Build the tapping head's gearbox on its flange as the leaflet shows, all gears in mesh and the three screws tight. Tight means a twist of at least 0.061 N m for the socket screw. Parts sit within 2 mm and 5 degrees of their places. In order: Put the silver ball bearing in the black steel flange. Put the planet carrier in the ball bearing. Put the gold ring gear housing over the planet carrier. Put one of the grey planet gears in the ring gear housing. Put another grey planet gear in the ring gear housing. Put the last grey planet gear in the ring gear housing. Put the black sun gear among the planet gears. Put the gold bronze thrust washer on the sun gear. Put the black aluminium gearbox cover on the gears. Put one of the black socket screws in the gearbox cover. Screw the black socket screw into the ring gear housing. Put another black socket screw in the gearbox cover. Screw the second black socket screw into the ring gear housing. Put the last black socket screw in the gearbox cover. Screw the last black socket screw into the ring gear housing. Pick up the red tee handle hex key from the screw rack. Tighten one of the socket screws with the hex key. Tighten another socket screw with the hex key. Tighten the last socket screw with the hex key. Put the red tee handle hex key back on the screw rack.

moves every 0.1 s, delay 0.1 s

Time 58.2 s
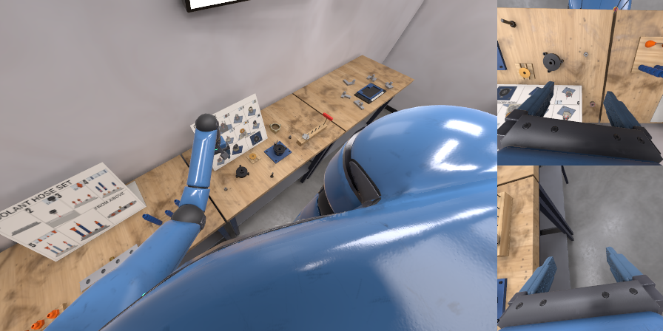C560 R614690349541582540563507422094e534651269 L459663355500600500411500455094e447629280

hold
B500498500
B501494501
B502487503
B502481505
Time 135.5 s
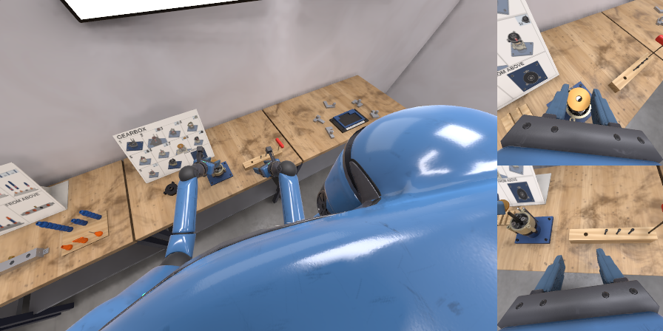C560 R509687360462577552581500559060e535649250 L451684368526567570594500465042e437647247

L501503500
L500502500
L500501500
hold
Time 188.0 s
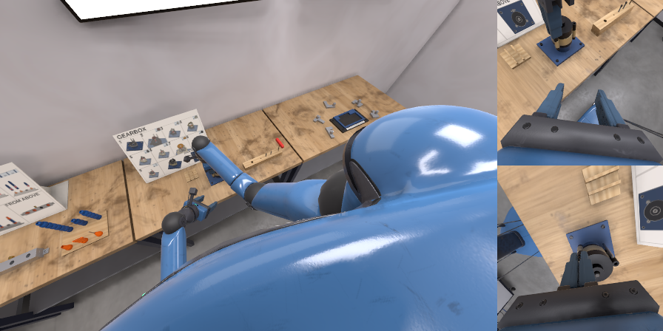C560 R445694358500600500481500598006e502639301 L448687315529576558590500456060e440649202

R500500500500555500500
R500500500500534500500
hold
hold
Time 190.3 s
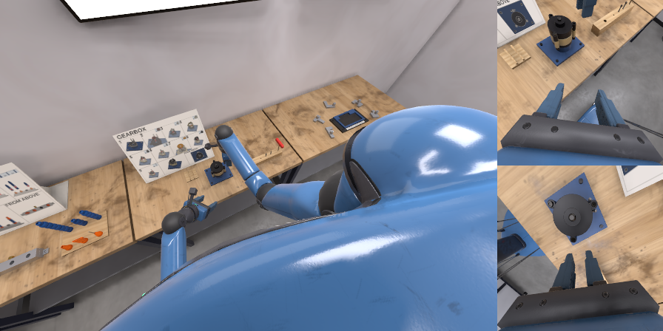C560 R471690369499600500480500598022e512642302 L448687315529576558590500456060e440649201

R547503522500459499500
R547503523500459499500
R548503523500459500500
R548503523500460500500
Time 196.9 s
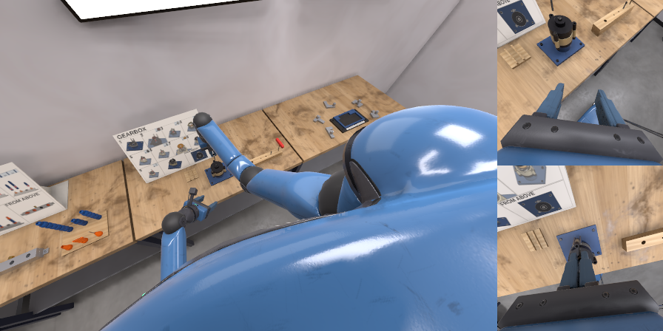C560 R448680375500600500592500539007e499631314 L448687315529576558590500456060e441649202

R498503499500496500500
R500502500
hold
R500499500500500500500
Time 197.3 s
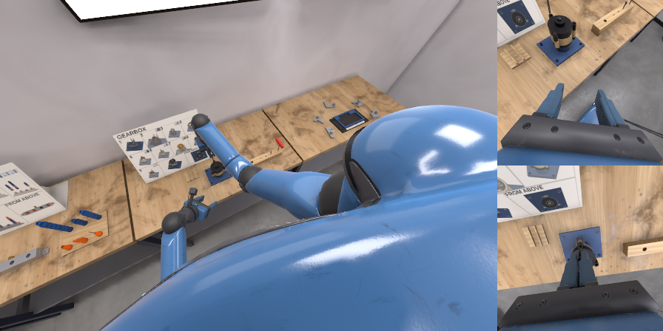C560 R446681375500600500589500545007e497630314 L448687315529576558590500456060e440649202

R500499500
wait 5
R500503500
R500506500
R501506500
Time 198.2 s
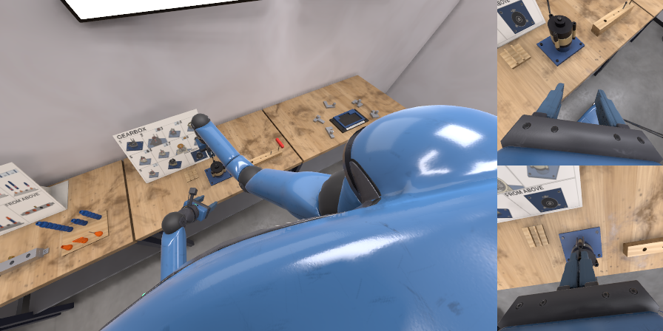C560 R446681375500600500589500545007e497630314 L448687315529576558590500456060e441649202

R501506499
hold
hold
hold
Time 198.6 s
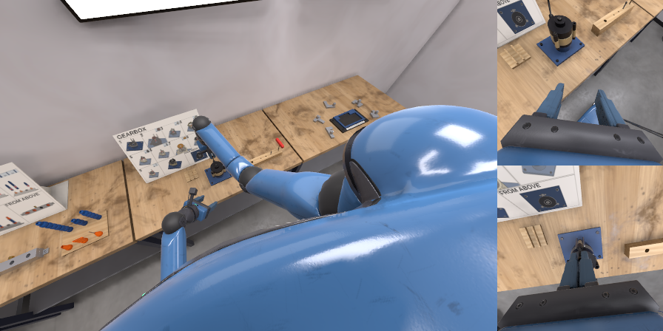C560 R447684375500600500589500545007e497630313 L448687315529576558590500456060e441649201

R500504500
R499508500
R500511500
R500513500
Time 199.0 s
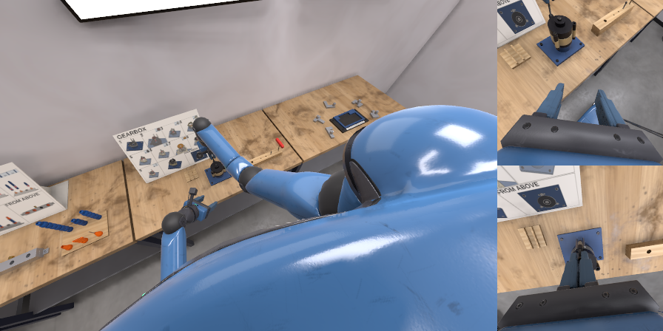C560 R446686375500600500589500545007e497630313 L448687315529576558590500456060e441649202

R500514500
R500514500
R500512500
R500510500
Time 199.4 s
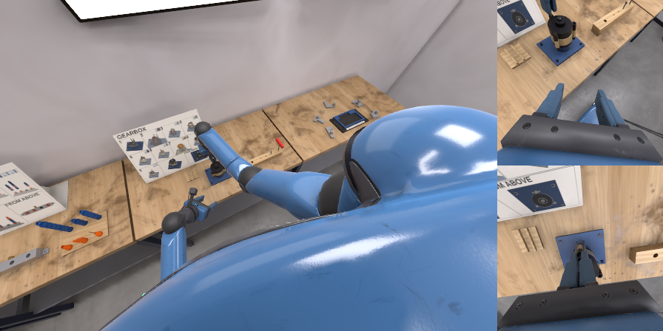C560 R446692375500600500589500545007e497630313 L448687315529576558590500456060e441649202

R500505500
R500502500500500501500
hold
hold
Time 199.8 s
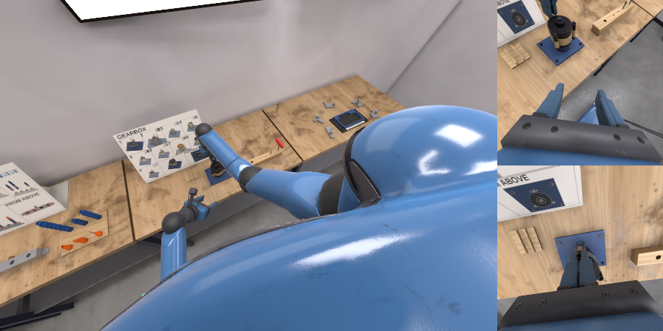C560 R446694375500600500589500545007e497630314 L448687315529576558590500456060e440649202

R500502500500525500500
R500502500500550500500
R499502500500558500500
R499502499500559500500
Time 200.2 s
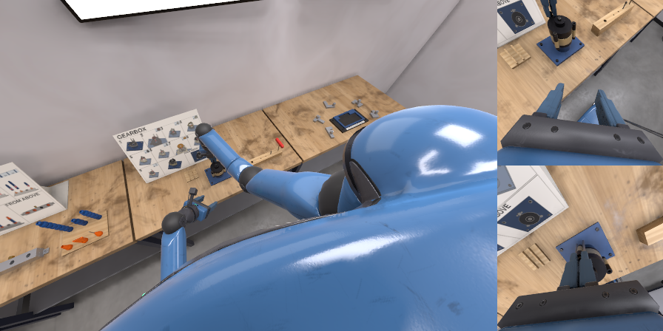C560 R446694375500600500600500509007e497630314 L448687315529576558590500456060e440649202

R499502499500559500500
R499502500499559500500
R499502500499559500500
R499502500500559500500
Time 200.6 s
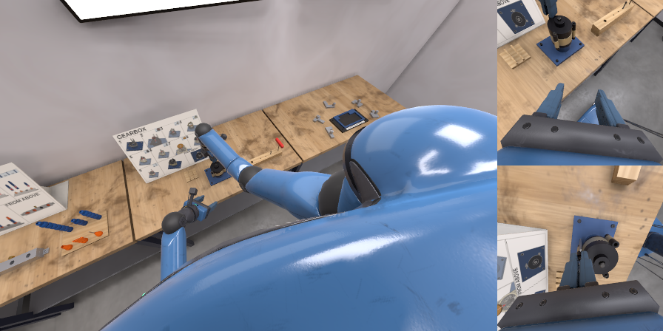C560 R446694375500600500561500421007e497630314 L448687315529576558590500456060e440649202

R498501500501559500500
R498501500500559501500
R498501500500560501500
R498501501500560500500
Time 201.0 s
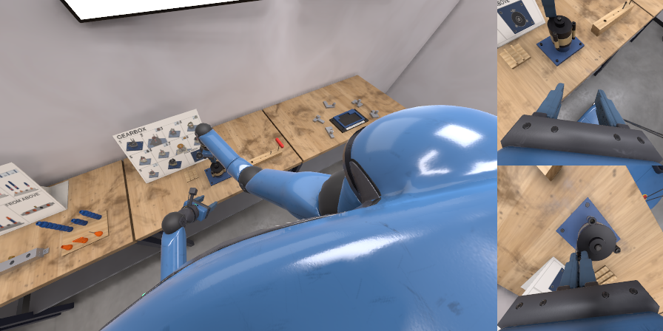C560 R446694375500600500477500403007e497630314 L448687315529576558590500456060e440649202

R498501501500559500500
R498501501501559501500
R498501501501559501500
R499501501500559500500
